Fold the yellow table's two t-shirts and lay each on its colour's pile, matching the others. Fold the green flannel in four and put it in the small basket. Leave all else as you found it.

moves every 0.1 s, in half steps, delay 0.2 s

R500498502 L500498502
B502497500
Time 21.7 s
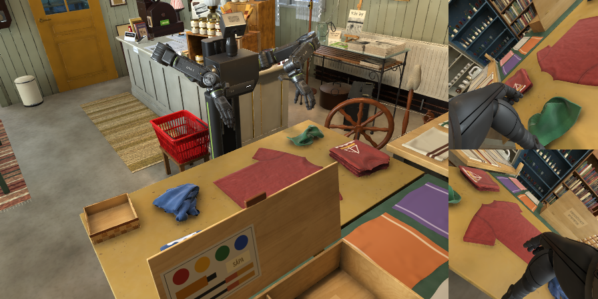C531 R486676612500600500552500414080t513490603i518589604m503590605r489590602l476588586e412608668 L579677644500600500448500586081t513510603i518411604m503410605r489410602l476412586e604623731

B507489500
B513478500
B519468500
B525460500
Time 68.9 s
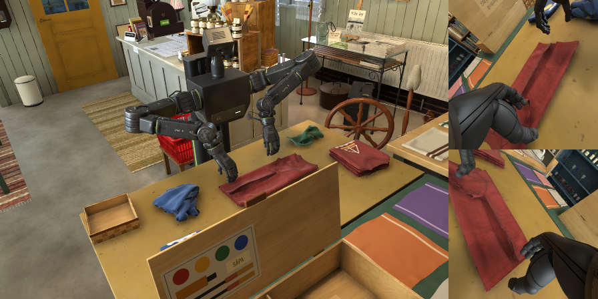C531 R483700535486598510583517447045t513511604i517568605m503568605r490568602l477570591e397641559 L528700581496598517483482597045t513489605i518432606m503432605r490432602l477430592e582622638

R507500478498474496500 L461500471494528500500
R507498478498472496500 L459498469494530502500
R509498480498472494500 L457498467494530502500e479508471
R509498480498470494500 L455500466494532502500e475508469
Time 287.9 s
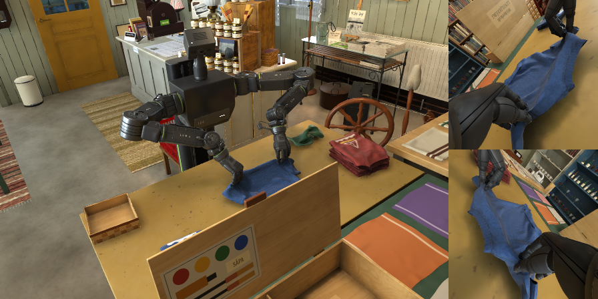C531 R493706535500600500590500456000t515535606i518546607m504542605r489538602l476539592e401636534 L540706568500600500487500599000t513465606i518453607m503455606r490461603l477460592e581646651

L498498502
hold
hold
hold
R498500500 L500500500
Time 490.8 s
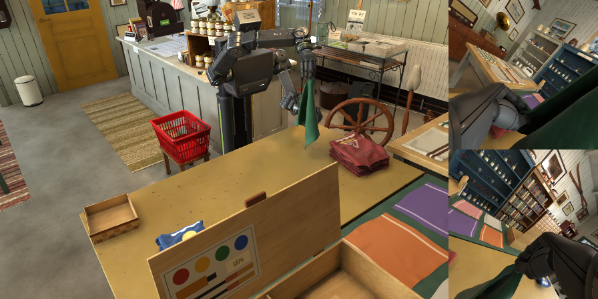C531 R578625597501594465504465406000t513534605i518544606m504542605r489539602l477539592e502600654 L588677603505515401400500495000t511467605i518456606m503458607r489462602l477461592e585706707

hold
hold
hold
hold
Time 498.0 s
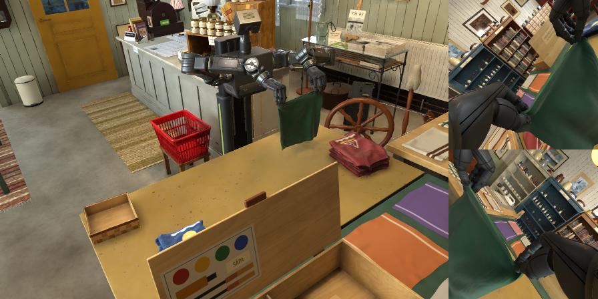C531 R546649590518594471574468441000t513535604i518543606m504542605r489539602l477539592e449614640 L589650616517594469483533593000t511466605i518457606m503458607r490462602l477461592e622639709

hold
hold
hold
hold
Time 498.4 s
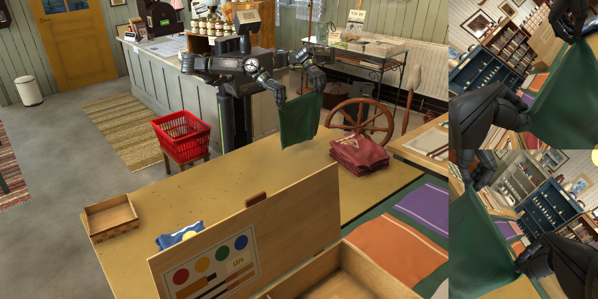C531 R546650590518594471574468442000t513535604i518543606m504542605r489539602l477539592e449615640 L589649616518594471485532593000t511466605i518457606m503458607r490462602l477461592e622637709

hold
hold
B501497500
B503490500
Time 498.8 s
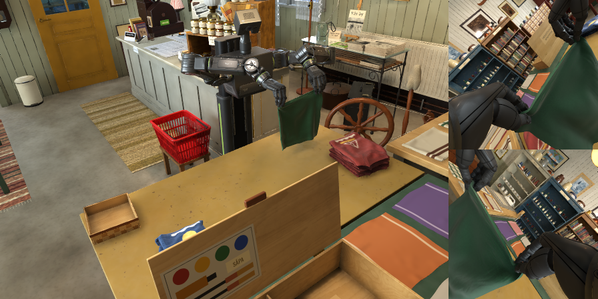C531 R546650590518594471574467442000t513535604i518543606m504542605r489539602l477539592e449615640 L589649616518594471485532593000t511466605i518457606m503458607r490462602l477461592e622637709

R496500498500498500500 B505481501
B508473501
R490502494500500500500 B510466500
R492500496 L496500498 B512459500
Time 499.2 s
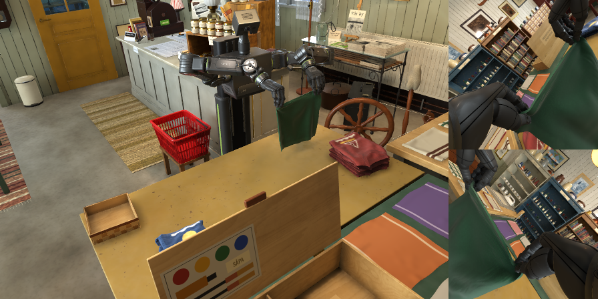C531 R543649586518594470575468442000t513535604i518543606m504542605r489539602l477539592e446615637 L586649612518594470484532593000t511466605i518457606m503458607r490462602l477461592e619637706

B514453501
B516448502
B517443501
B518439501
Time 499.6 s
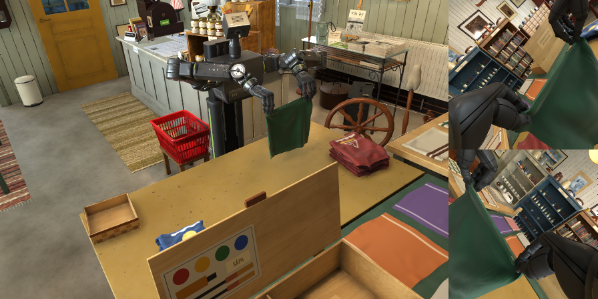C531 R529649571518594471575468442000t513535604i518543606m504542605r489539602l477539592e433615623 L572649598518594470484532593000t511466605i518457606m503458607r490462602l477461592e606637693

B518436501
B519435501
B519435501
B519435502
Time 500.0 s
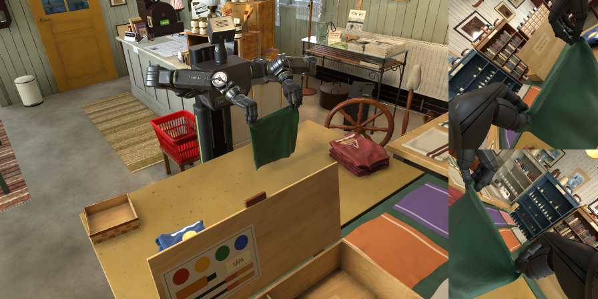C531 R510650550518594471575468443000t513535604i518543606m504542605r489539602l477539592e415615603 L553650577518594471484532593000t511466605i518457606m503458607r490462602l477461592e588637673

B519437502
B518440501
B517443501
B515447501
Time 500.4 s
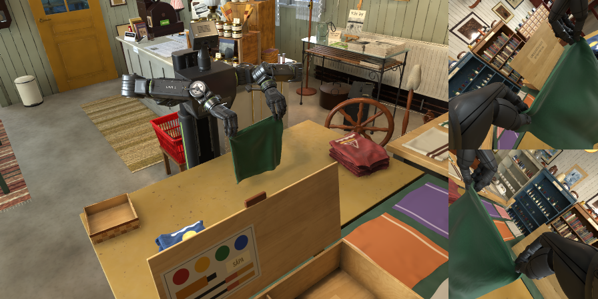C531 R490650528518594471575467443000t513535604i518543606m504542605r489539602l477539592e395615580 L533649555518594471483532593000t511466605i518457606m503458607r490462602l477461592e568637651

B514453501
B512460500
B510467500
B507474501
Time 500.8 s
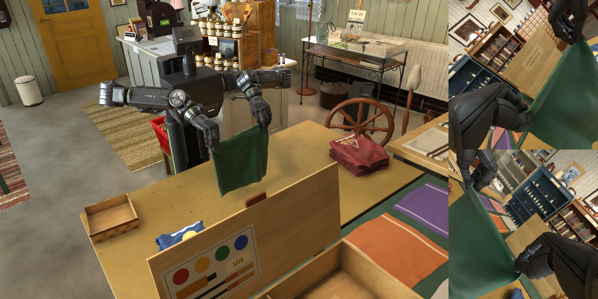C531 R475650511519594471576467443000t513535604i518543606m504542605r489539602l477539592e379615562 L518649538518594471483532593000t511466605i518457606m503458607r490462602l477461592e551637634

B505482501
B503490500
hold
hold
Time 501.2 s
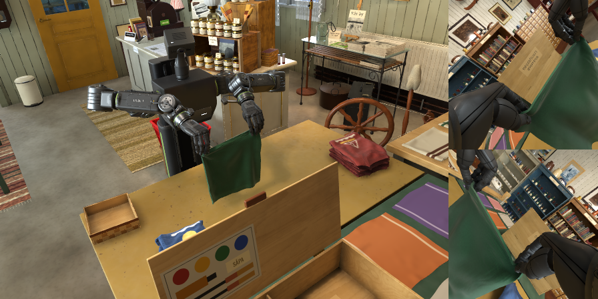C531 R468650504519594471576467443000t513535604i518543606m504542605r489539602l477539592e371615553 L511649531518594471483532593000t511466605i518457606m503458607r490462602l477461592e543637625

hold
hold
hold
hold
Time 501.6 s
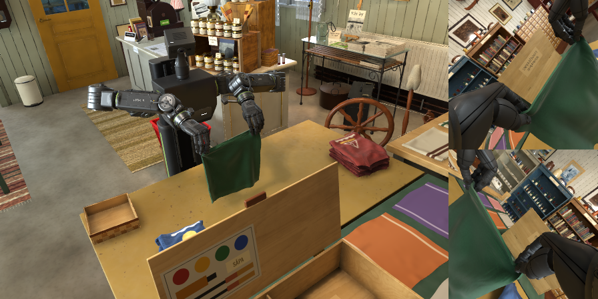C531 R468649504518594471576467443000t513535604i518543606m504542605r489539602l477539592e370615552 L511649531518594471483532593000t511466605i518457606m503458607r490462602l477461592e542637624

hold
hold
R522498499498500500500 L522500499498500500500e504494506
R542500493498500498500 L544500491496500498500e509488516
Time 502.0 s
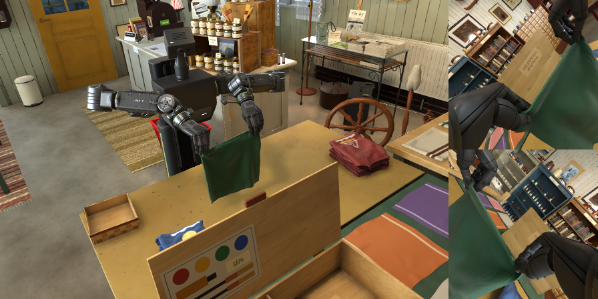C531 R468650503519594471576467443000t513535604i518543606m504542605r489539602l477539592e370615552 L511649530518594471483532593000t511466605i518457606m503458607r490462602l477461592e542637624

R556502490496500498500 L558502488e513494520
R558502490494502498500 L562504490496500498500e513502518
R554504492 L558504492494500498500
R548506494494502498500 L554506494
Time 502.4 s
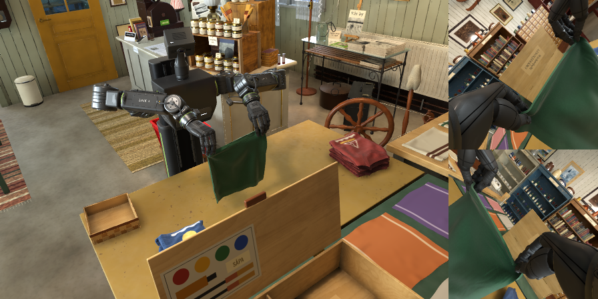C531 R474650502519593470575466444000t513535604i518543606m504542605r489539602l477539592e376614551 L516650528519593470483533593000t511466605i518457606m503458607r490462602l477461592e544635626

R544506493 L550508496494500498500
R540508495494500498500 L544510495494500496500
R536510497494500496500 L538512497494500496500
R528512499494502496500 L532514499494500496500
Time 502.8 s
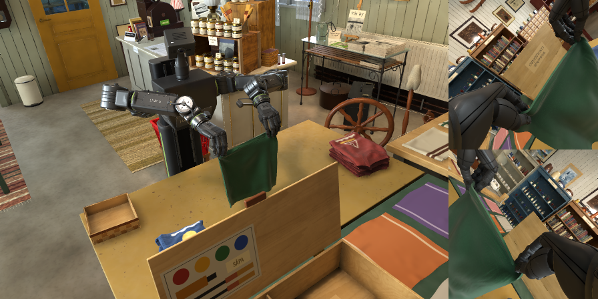C531 R484651500520592467574464444000t513535604i518543606m504542605r489539602l477539592e384614549 L527651526520592467484536592000t511466605i518457606m503458607r490462602l477461592e546637629

R520514501494502496500 L524516501
R512518500 L516520503496502498500
R504530504 L508530504
R496542506500500502500e506514492 L500542508500500500500
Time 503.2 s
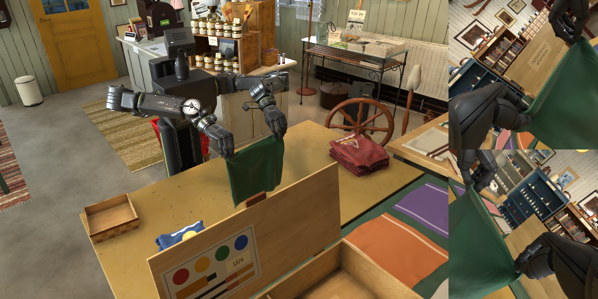C531 R489653500522591465573461445000t513535604i518543606m504542605r489539602l477539592e389615548 L532653526522591464485539591000t511466605i518457606m503458607r490462602l477461592e548640631

R492552510502500502500e502516492 L496552512502500502500
R488556514504500504500 L491556516504500502500
R485554522504500504500 L489554524506500504500
R481548527506502504500 L485550530506500504500
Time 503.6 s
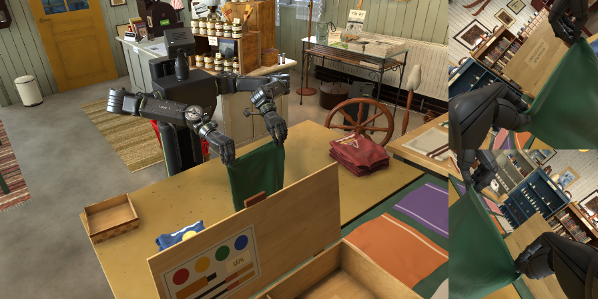C531 R489661501522591465574461445000t513535604i518543606m504542605r489539602l477539592e390617547 L532661527521591464485539591000t511466605i518457606m503458607r490462602l477461592e549643632

R477542533506502504500 L479544535506500504500
R473540541508500504500 L477540541508500504500e511512520
R468538547508500506500 L472538549508500504500e509508518
R466538551508500506500 L470538553508500504500
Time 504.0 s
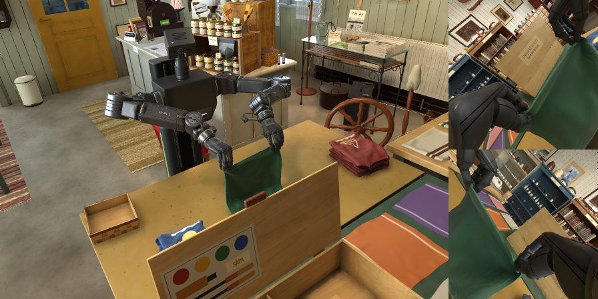C531 R486670506520593468574465443000t513535604i518543606m504542605r489539602l477539592e388620546 L529670532519593467485536592000t511466605i518457606m503458607r490462602l477461592e551648635

R466538551508500506500e478506499 L468538555508500504500
R466538551508500506500e480506499 L468538553508500504500
R466538549508500506500e482506499 L470538553510500506500
R468538549508500506500e484510499 L470540551510500506500
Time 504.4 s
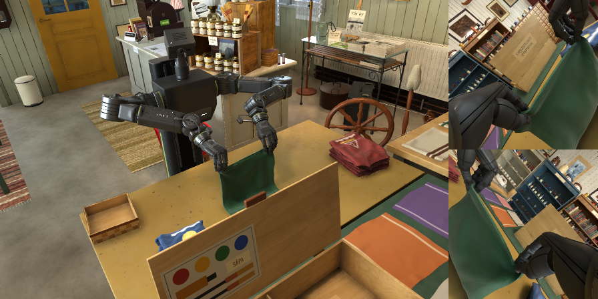C531 R481676513517594472575469442000t513535604i518543606m504542605r489539602l477539592e383622546 L525676539517594471484532593000t511466605i518457606m503458607r490462602l477461592e553649639

R470538547508500506500e486512498 L472542549510500506500
R470540545508500506500e488512498 L472542545510500506500
R473540543510502506500 L474540545510500504500
R473540541510502506500 L475538543510500504500
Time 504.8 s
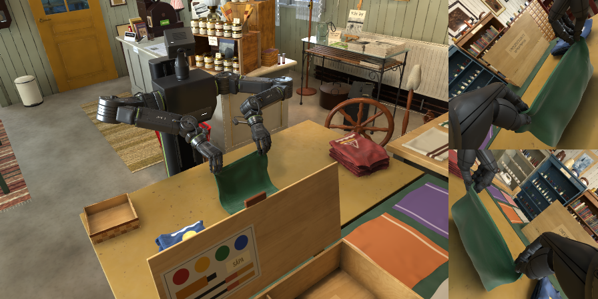C531 R476684523514596477576475441000t513535604i518543606m504542605r489539602l477539592e379624545 L519684549514596477483525595000t511466604i518457606m503458607r490462602l477461592e554652642

R473538541510500506500 L475538543508500506500
R473538541508500506500 L477538543508500506500
R475536539508500506500 L477536541510500506500
R475536537508500506500 L477534539510500504500
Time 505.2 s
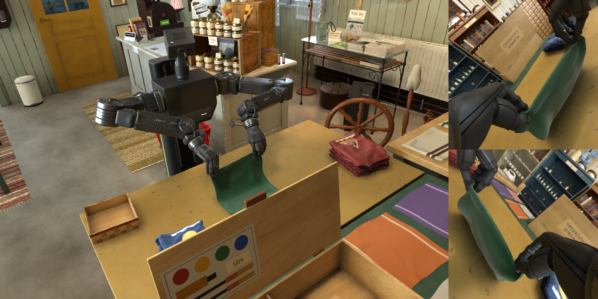C531 R471691531511598483577481439000t513535604i518543606m504543605r489539602l477539592e377626545 L514691557511598482482520596000t511466604i518457606m503458607r490462602l477461592e555654644

R477534537508500506500 L477534537508500504500
R477532535508500506500e490528494 L479534537508500504500
R477532533508500506500 L481532535508500504500
R477532531508500504500 L481532535508500504500e502508508
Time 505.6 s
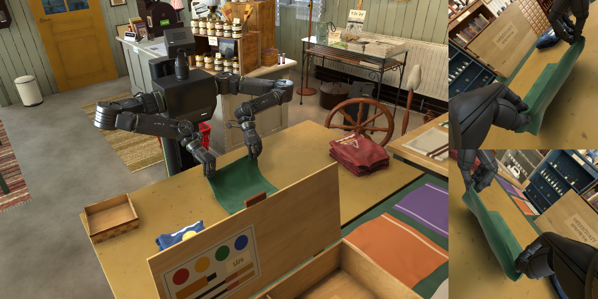C531 R467697538508599487577486438000t513535604i518544606m504543606r489539602l477539592e376629544 L510697563508599487482514597000t511466604i518457606m503458607r490462602l477461592e556657646

R479530531508500504500 L481530533508500504500e502500506
R481530531508500506500 L481530531508500506500e502492504
R481528529508500506500 L483528529508500506500e502494504
R481528527506502506500 L483528529508500506500e502500504
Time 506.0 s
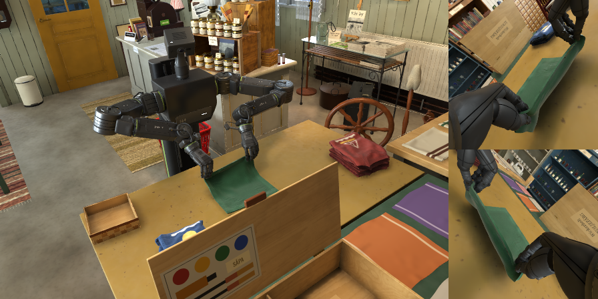C531 R463703543505600492578491438000t513536604i518544606m504543606r489539602l477539592e374633543 L507703569505600492481509598000t511466604i518457606m503458607r490462602l477461592e556659648

R481528527506500504500 L483526529508500504500
R483526525506500504500 L483526527508500504500
R483524525508500504500 L485526528506500504500
R483524523508500504500 L485524526506500504500
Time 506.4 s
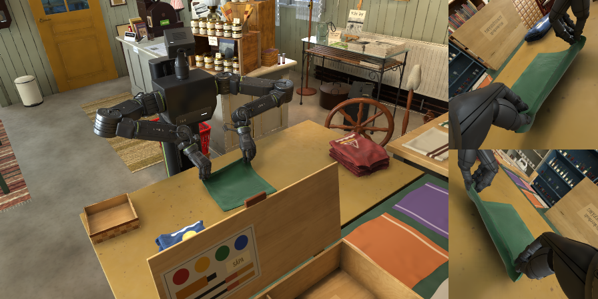C531 R460708548502600496578496437000t513536604i518544606m504543606r489539602l477539592e374636543 L504708574502600496481504598000t511466604i518457606m503458607r490462602l477461592e556658648

R487518518504500504500 L489516520
R494508508
hold
hold
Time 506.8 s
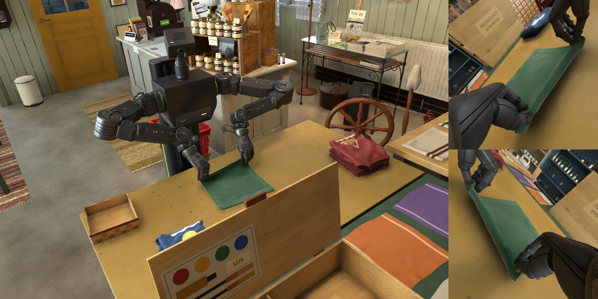C531 R458712552501600500578499437000t513536604i518544606m504543606r489539602l477539592e374638543 L501712578500600499481501598000t511466604i518457606m503458607r490462602l477461592e556661649

R498488500500502500500 L500488500e500484496
R498476498 L502476498e502472496
R498468496500502500500 L502468494e502470496
R500466496500502502500 L504466492e500466494
R502466494500504502500 L504466490
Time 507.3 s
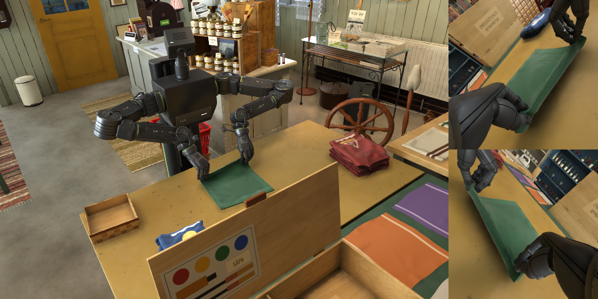C531 R458710552500600500578500437000t513536604i518544606m504543606r489539602l477539592e373637543 L501710578500600500481500598000t511466604i518457606m503458607r490462602l477461592e556659648

R502468492 L506468490
R504468490e498478504 L506468488
R504470488500502500500e500480504 L508470486502500502500
R507472484502504502500e506478504 L511472480
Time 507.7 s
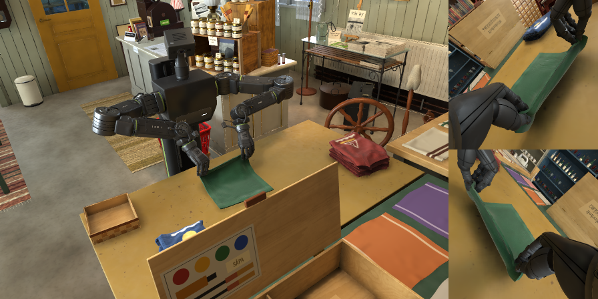C531 R459704551500600501577500436000t513536604i518544606m504543606r489539602l477539592e373634544 L502705576500600500481500598000t511466604i518457606m503458607r490462602l477461592e556653648

R511474478504504504500e508482502 L515474476504500504500
R515474472506502504500e512478504 L517474471506500504500
R517474469506502504500 L521474467506500504500
R519476465506502504500 L523476463506500504500
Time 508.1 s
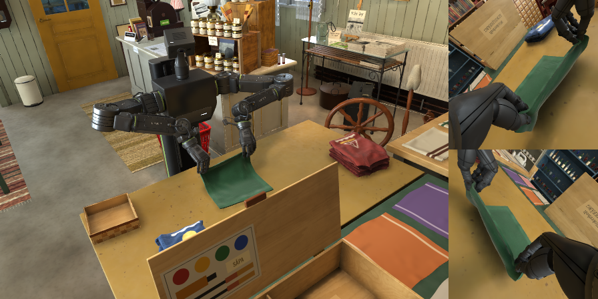C531 R460700548499600502575502434000t513536604i518544606m504543606r489539602l477539592e373630545 L504700573499600501481498598000t511466604i518457606m503458607r490462602l477461592e556650647

R521478461506504504500 L525478459506500504500
R523484459506504506500 L525484457508500504500
R523490459508504506500 L525490457508500504500
R523498459510502506500 L525498457510500506500
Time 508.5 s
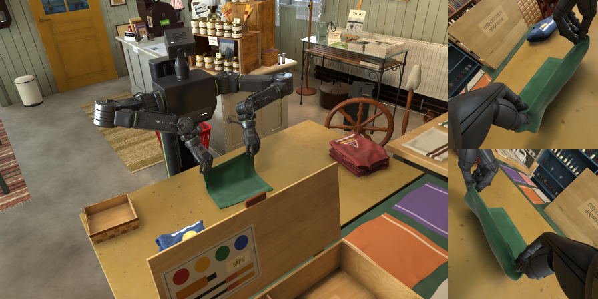C531 R463696542497600506575507434000t513536604i518544606m504543606r489539602l477539592e375627545 L508696566496600506481494598000t511466604i518457606m503458607r490462602l477461592e555648644

R521504459512502506500 L527504457510500506500
R521510459512502508500 L528512455512500508500
R521516459512502508500 L528516455512500508500
R521520459512504508500e544510491 L525520457512500508500
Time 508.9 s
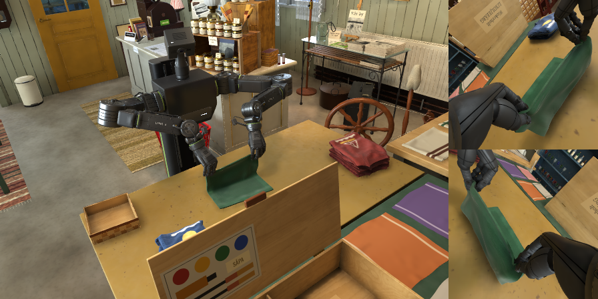C531 R468695535493599512573514433000t513536604i519544606m504543606r489539602l477539592e380627544 L512695558493599512481487597000t511466604i518457606m503458607r490462602l477461592e553648639

R521522463512504508500 L523522461512500506500
R519522465510502508500 L521524465510500506500
R517524471510502508500i496474486 L521524469510500506500
R515524472508502506500 L519526471508500506500
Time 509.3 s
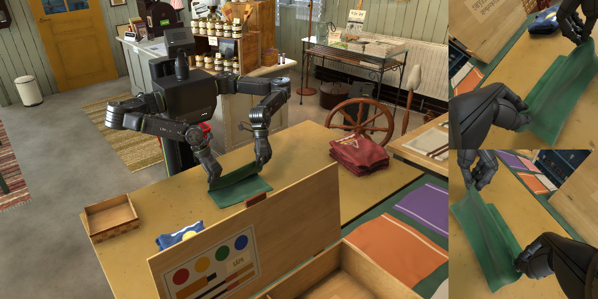C531 R472698528488597520571523433000t513536604i519544606m504543606r489539602l477539592e387629543 L517698550488597520482478596000t511466604i518457606m503458607r490462602l477461592e550650633

R513526476508502506500 L517528475508500504500
R511528478508500506500 L515528478508500504500
R509530480508500506500 L513528480508500504500
R509530482506500504500 L511530482506500504500
